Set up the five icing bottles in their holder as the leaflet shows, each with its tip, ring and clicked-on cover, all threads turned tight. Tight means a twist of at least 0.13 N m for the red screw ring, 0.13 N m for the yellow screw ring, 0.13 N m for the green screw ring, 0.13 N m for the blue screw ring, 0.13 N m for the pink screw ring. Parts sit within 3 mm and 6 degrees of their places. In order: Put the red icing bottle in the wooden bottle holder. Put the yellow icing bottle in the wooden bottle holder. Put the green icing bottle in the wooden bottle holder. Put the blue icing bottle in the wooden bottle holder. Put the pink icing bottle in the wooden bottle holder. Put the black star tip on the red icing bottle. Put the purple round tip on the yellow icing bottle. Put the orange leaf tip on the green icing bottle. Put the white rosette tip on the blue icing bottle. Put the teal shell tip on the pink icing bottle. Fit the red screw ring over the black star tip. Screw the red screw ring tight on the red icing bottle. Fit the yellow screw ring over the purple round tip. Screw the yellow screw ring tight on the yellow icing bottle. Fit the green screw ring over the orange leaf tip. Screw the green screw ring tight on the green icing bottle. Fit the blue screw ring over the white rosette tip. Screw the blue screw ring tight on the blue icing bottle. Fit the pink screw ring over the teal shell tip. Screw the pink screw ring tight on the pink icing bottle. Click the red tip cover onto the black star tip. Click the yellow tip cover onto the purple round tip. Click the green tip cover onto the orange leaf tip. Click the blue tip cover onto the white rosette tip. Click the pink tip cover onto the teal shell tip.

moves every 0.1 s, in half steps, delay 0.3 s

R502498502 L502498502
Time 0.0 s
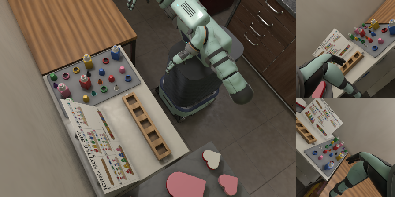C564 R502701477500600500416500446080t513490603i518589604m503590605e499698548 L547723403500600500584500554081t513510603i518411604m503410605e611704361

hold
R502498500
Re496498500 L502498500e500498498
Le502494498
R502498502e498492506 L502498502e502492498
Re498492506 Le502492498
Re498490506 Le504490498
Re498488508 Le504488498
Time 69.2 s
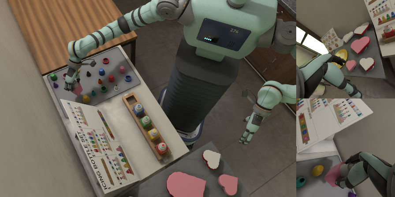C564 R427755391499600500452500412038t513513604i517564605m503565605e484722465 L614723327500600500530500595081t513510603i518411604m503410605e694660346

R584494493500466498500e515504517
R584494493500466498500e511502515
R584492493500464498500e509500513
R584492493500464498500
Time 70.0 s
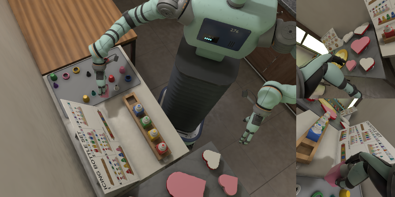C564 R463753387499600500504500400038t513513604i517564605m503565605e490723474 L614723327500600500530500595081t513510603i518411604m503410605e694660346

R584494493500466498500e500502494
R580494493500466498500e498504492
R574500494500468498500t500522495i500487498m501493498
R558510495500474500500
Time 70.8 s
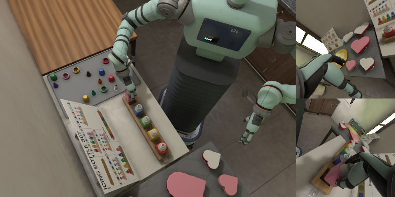C564 R495754383499600500549500413038t512513604i517564605m504565605e491724473 L614723327500600500530500595081t513510603i518411604m503410605e694660346

hold
hold
hold
Rt503521496
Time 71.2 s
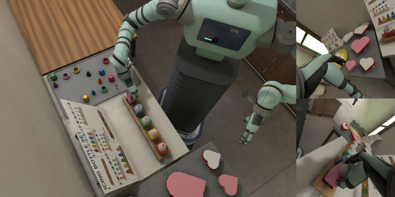C564 R496757383501600500551500414038t511513604i518564605m504565605e492725472 L614723327500600500530500595081t513510603i518411604m503410605e694660346

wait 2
R500502502498504500500
R498510500498508500500
R498520500
R500526502e522516499
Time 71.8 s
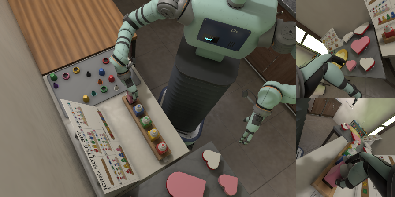C564 R496757383501600500551500414038t512513604i518564605m504565605e492725472 L614723327500600500530500595081t513510603i518411604m503410605e694660346

R502526502
R502522502
R500516502
R500510502
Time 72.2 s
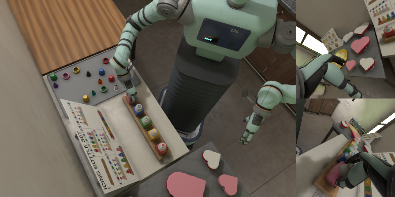C564 R496763383501600499548499412038t512513604i518564605m504565605e496728473 L614723327500600500530500595081t513510603i518411604m503410605e694660346

R502502502
hold
hold
R500500502t502516497i500490498m500494499
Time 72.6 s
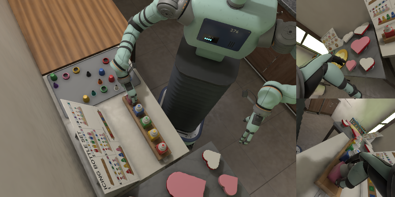C564 R496766383501600499548499412038t512513604i518564605m504565605e499730472 L614723327500600500530500595081t513510603i518411604m503410605e694660346

Rt501506500i500497500m500498500
Rt500499500i500501500m500501500
Rt500499500i500501500m500501500
Rt500499500i500502500m500502500
R500498502t500498500i500502500m500502500
Rt500494500i500506500m500506500
Rt501494500
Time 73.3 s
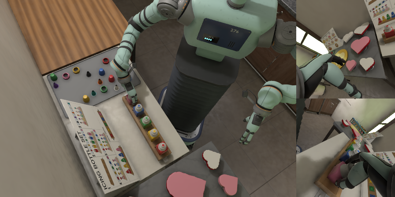C564 R496767383500600499548499412042t512511605i518566605m504566605e499730472 L614723327500600500530500595081t513510603i518411604m503410605e694660346

Rt501496500
hold
R500492502
R500470502
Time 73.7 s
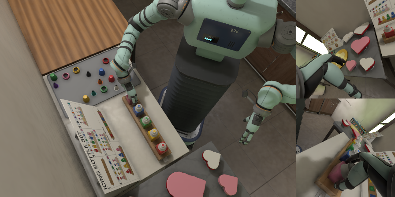C564 R496767383501600499548499412053t512506605i518572605m503572605e499730472 L614723327500600500530500595081t513510603i518411604m503410605e694660346

R500444502
R498432504e466476500
R492432508e466474502
R475450520e473472514
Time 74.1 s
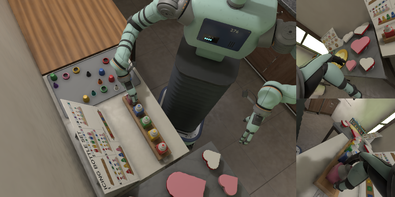C564 R496762383500600499548499412054t513506605i518572605m503573605e497729473 L614723327500600500530500595081t513510603i518411604m503410605e694660346

R454474533e481472525
R437492544e492474533
R425504553e500478534
R419516555e504484530
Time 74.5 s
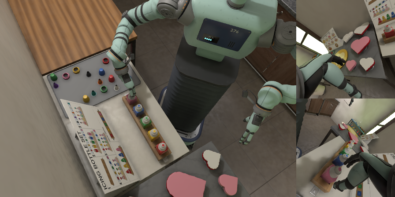C564 R491750386500600499548499412054t513506605i518572605m504573605e490723474 L614723327500600500530500595081t513510603i518411604m503410605e694660346

R419524555e503488522
R421526555502500502500e503490516
R423526555e500492508
R423526553e496494502
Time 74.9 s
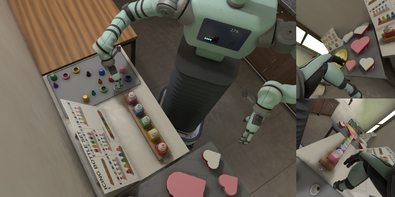C564 R475753397501600499548498412054t513506605i518572605m503573605e490718481 L614723327500600500530500595081t513510603i518411604m503410605e694660346

R421526553
R421526553
R423526555
R427526553
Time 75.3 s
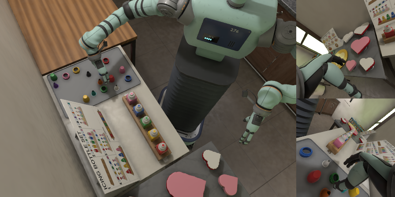C564 R457759409501600499548499412054t513506605i518572605m503573605e490716483 L614723327500600500530500595081t513510603i518411604m503410605e694660346

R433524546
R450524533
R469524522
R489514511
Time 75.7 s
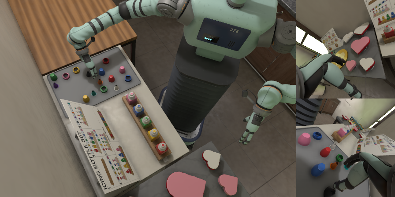C564 R440765420501600499548498412054t513506605i518572605m503573605e486714481 L614723327500600500530500595081t513510603i518411604m503410605e694660346

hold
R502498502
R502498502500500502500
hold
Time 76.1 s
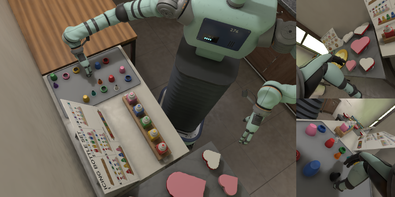C564 R434770424501600499548499412054t513506605i518572605m503573605e483714477 L614723327500600500530500595081t513510603i518411604m503410605e694660346

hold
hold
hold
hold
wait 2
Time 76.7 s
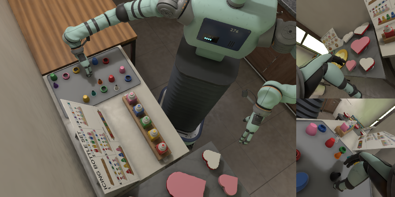C564 R434770425500600500548500412054t513506605i518572605m503573605e483714477 L614723327500600500530500595081t513510603i518411604m503410605e694660346

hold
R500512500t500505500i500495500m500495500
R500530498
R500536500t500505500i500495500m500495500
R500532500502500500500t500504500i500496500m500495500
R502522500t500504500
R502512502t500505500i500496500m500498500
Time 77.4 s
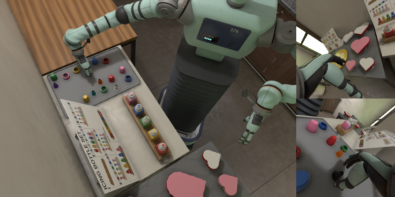C564 R434775424500600499548499412046t513509605i518568605m504569605e483716475 L614723327500600500530500595081t513510603i518411604m503410605e694660346

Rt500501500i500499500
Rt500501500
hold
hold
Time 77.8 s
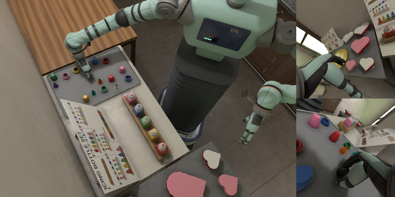C564 R433780424500600500548500412037t513514605i518564605m504565605e483718472 L614723327500600500530500595081t513510603i518411604m503410605e694660346

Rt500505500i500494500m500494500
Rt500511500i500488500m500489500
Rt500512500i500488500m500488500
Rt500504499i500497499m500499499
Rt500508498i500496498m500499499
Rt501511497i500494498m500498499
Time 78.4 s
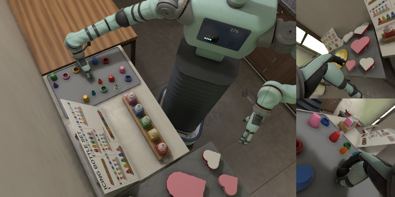C564 R433780424500600500548500412028t513518605i518559606m504559605e483718472 L614723327500600500530500595081t513510603i518411604m503410605e694660346

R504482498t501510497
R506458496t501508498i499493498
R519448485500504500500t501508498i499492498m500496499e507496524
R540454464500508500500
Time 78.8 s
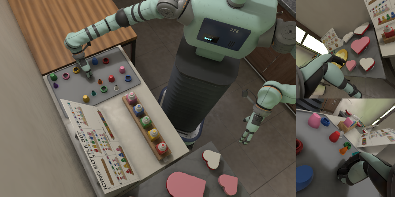C564 R433780424500600500548500412017t513525604i518555605m504555605e483718472 L614723327500600500530500595081t513510603i518411604m503410605e694660346

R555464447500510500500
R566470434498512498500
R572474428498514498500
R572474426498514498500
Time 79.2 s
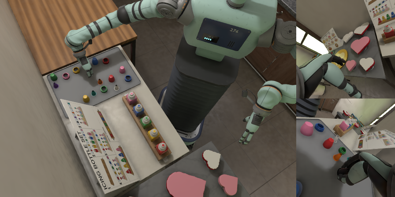C564 R438771420500600501545501411016t513525604i518554605m503554605e485717477 L614723327500600500530500595081t513510603i518411604m503410605e694660346

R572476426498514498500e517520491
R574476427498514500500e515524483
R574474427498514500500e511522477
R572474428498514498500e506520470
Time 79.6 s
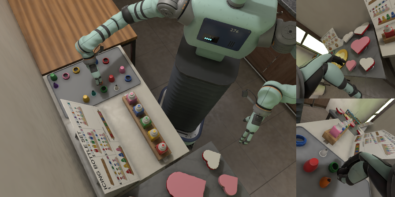C564 R452765404500600501536501407016t513525604i518554605m503554605e489719479 L614723327500600500530500595081t513510603i518411604m503410605e694660346

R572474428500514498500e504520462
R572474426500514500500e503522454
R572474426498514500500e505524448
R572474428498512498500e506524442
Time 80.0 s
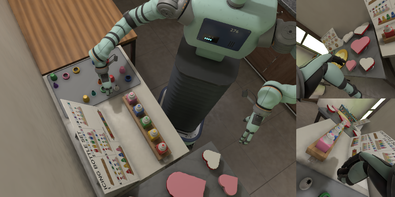C564 R468760388500600501525501403016t513525604i518554605m503554605e492724474 L614723327500600500530500595081t513510603i518411604m503410605e694660346

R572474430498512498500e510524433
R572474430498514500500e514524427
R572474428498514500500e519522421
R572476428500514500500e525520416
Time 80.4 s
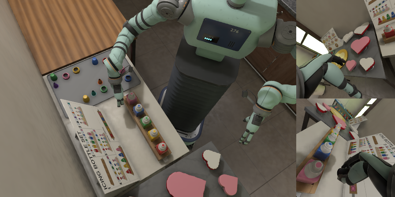C564 R484755371500600501515501401016t513525604i518554605m503554605e492729462 L614723327500600500530500595081t513510603i518411604m503410605e694660346

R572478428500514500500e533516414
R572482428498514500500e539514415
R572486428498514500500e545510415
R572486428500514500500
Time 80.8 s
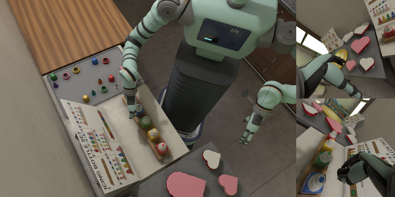C564 R500750354500600501504501400016t513525604i518553605m503554605e496734444 L614723327500600500530500595081t513510603i518411604m503410605e694660346

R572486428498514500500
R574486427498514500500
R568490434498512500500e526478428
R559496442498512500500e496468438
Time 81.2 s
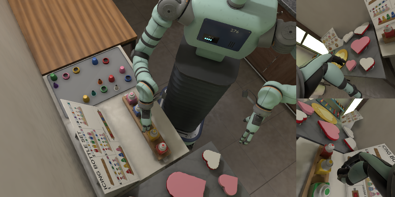C564 R516748337500600501493501400016t513525604i518553605m503554605e506736425 L614723327500600500530500595081t513510603i518411604m503410605e694660346

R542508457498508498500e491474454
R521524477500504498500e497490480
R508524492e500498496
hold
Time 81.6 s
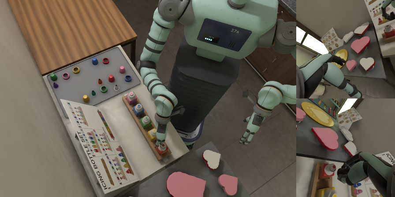C564 R531746322499600500483500401016t513525604i518553605m503554605e512732408 L615723327500600500530500595081t513510603i518411604m503410605e694660346

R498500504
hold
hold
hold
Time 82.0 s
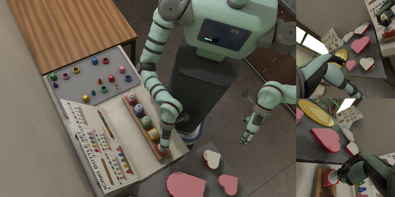C564 R534750318500600501481501402016t513525604i518553605m503554605e512730406 L615723327500600500530500595081t513510603i518411604m503410605e694660346

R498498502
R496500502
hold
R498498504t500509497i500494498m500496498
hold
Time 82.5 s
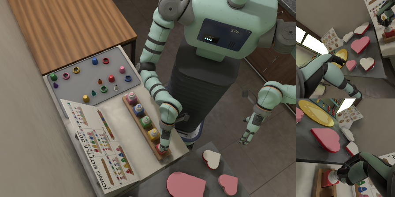C564 R534751318500600501481501402016t513525604i518553605m503554605e512730406 L615723327500600500530500595081t513510603i518411604m503410605e694660346

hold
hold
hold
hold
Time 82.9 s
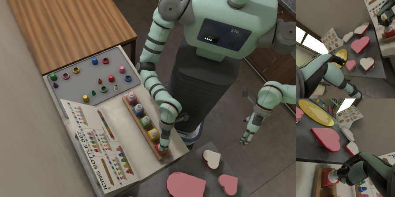C564 R534751318500600501481501402016t513525604i518553605m503553604e512731406 L615723327500600500530500595081t513510603i518411604m503410605e694660346

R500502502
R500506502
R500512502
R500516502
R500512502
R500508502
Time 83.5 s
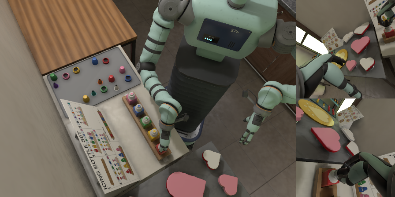C564 R534752318500600501481501402016t513525604i518553605m503553604e512731406 L615723327500600500530500595081t513510603i518411604m503410605e694660346

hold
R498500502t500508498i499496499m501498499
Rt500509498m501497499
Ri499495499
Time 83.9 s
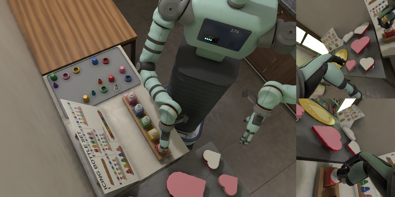C564 R534755318500600501481501402016t513524604i518553605m503553604e512731407 L615723327500600500530500595081t513510603i518411604m503410605e694660346

Rt500507498i500496499m500498499
Rt500502500i500499500m500499500
Rt500499500i500501500m500501500
Rt500499500
Rt500498500i500502500m500502500
Rt500498500i500503500m500503501
Rt500494500i500507500m500507501
Rt500493500i500508500m500512501
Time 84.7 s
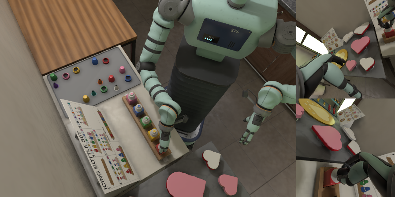C564 R534755318500600500481500402019t513522604i518555605m504554604e512731407 L615723327500600500530500595081t513510603i518411604m503410605e694660346

Rm500513501
Ri500504500m500505501
Rt500498500
Rm500498500
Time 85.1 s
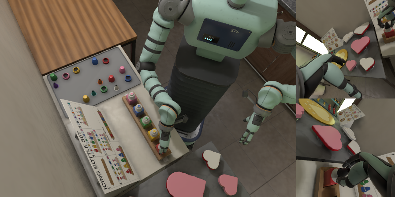C564 R534756318500600501481501402033t512517604i518562605m503563605e512731407 L615723327500600500530500595081t513510603i518411604m503410605e694660346

R500492504
R500468502
R496446504498502500500
R487444513498504500500
R475454526500508500500
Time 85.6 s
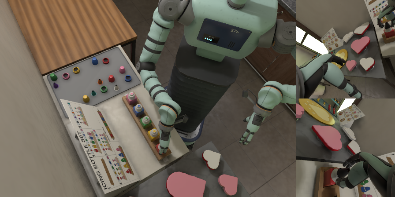C564 R534755318500600501481501402038t512514604i518565605m504565605e512731407 L615723327500600500530500595081t513510603i518411604m503410605e694660346

R457476545502514500500
R438498560500518500500e477518549
R428510568500520502500e470518564
R422514573502522502500
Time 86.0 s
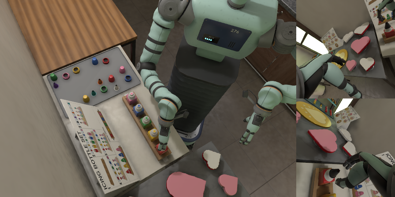C564 R531744321500600500478500403038t512514604i518565605m504565605e512731407 L615723327500600500530500595081t513510603i518411604m503410605e694660346

R420514571502524500500
R420514569500524500500
R420516569500522502500
R418516567502522502500
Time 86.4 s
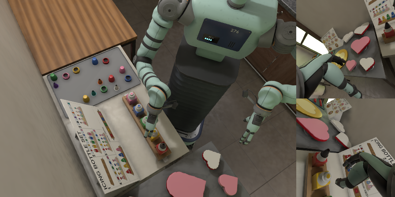C564 R516746335500600500464500407038t512514604i518565605m504565605e507735420 L614723327500600500530500595081t513510603i518411604m503410605e694660346

R416514565502522500500e474496566
R416512563500524500500e474492564
R416514561500524502500e478490561
R416514561500522502500
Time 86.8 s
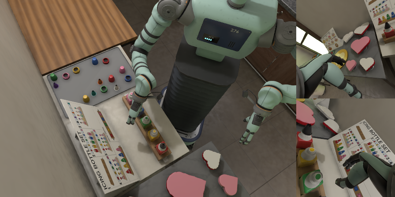C564 R499749349500600500448500415038t512514604i518565605m504565605e503737436 L615723327500600500530500595081t513510603i518411604m503410605e694660346

R413512559500522500500
R413512557500522500500
R413514553500522502500
R411512551500524502500
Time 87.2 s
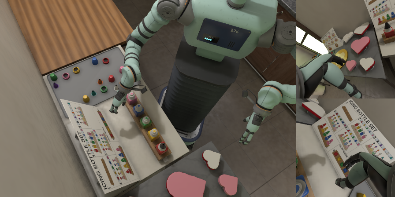C564 R480753363500600499434500425038t512514604i518565605m504565605e498735451 L614723327500600500530500595081t513510603i518411604m503410605e694660346

R411512551500524500500
R411512551500522502500
R409512548500522502500
R409512546500522502500
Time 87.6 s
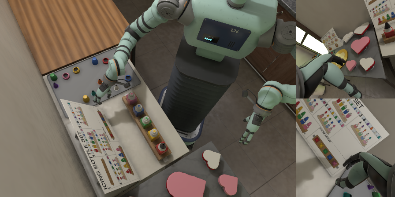C564 R460756375500600499422500438038t512514604i518565605m504565605e495731460 L614723327500600500530500595081t513510603i518411604m503410605e694660346

R408512544500522502500e476480503
R406512544502524502500
R406512542500524500500
R406512538500522502500
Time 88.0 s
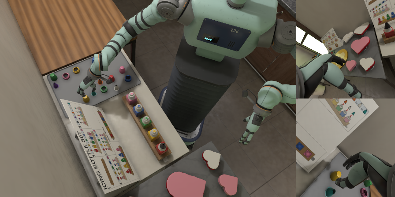C564 R439760386500600499412500452038t512514604i518565605m504565605e491728464 L614723327500600500530500595081t513510603i518411604m503410605e694660346

R406512538500522502500
R406512536500522502500
R408510534500522502500
R416512531500520502500
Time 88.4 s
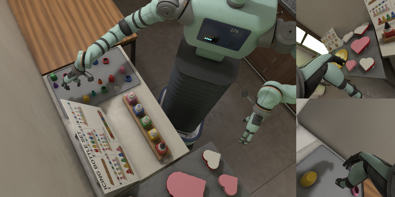C564 R418763395500600500405500468038t512514604i518565605m504565605e485723461 L614723327500600500530500595081t513510603i518411604m503410605e694660346

R437516524500516502500
R461518514500510502500
R482510507
hold
